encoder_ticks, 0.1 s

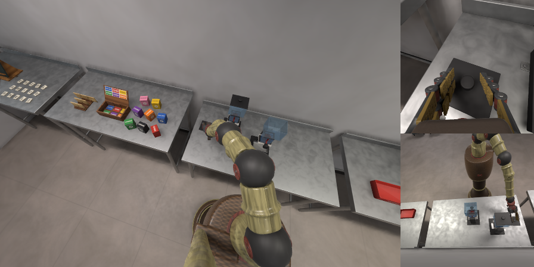R joints -29 62 51 41 16 -18 -10, 743 366 805, 63 25 -73, 37 -93 0, 52. Torso joints 452. Base. Camera 44 217 1925, 47 14 -87, 29 -96 0
1721,2749,2629,2515,2226,1848,1935,52,452,0,0,2048

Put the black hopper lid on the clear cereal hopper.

1721,2749,2629,2515,2226,1848,1935,20,452,0,0,2048
